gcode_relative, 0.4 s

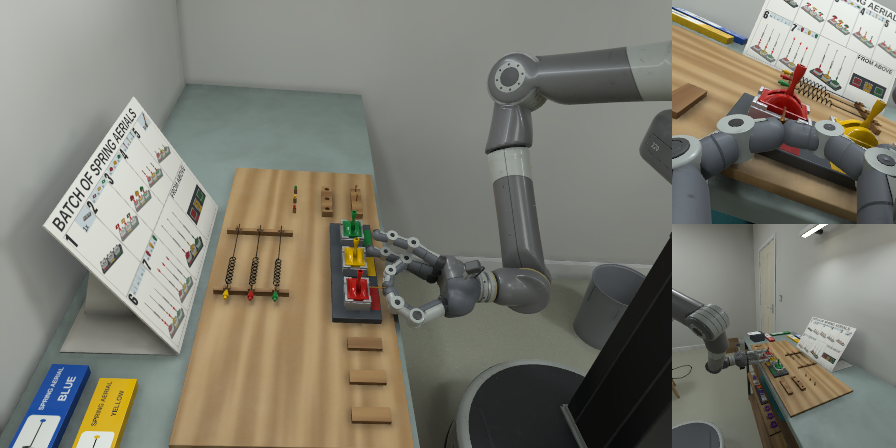R 594 11 53, 100 2 1, 2 -94 34, 0, tips 0 -11 158, 30 95 176, 0 7 161, -30 97 176. Base. Camera 795 675 708, -12 -79 -60, -99 8 8

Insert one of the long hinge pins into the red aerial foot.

G91 G1 X9.8 Y-1.0 Z-0.1
